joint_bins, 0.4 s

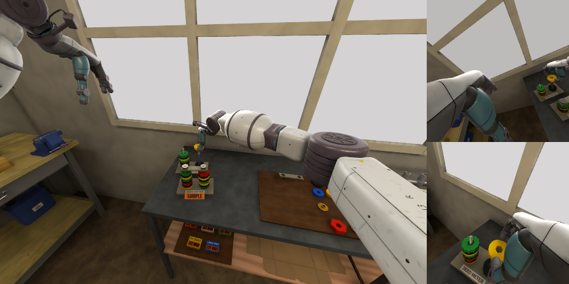R joints 100 10 -92 59 74 -46 49, 915 170 173, -8 30 -95, 97 23 -1, 29, tips 25 24 135, 25 92 137, 9 56 79. L joints 93 63 -36 102 66 -104 34, 669 462 530, 0 0 -100, -99 -17 0, 119, tips 22 14 152, 30 -130 154, 6 -130 154. Torso joints 524. Base. Camera 172 10 661, 85 9 -52, 10 -99 0

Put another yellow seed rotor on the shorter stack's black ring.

122 125 123 123 126 137 129 31 127 128 128 128 128 129 128 128 128 127 128 128 128 128 129 128 255 128 128 128 128 128 128 128 128 128 128 128 128 128
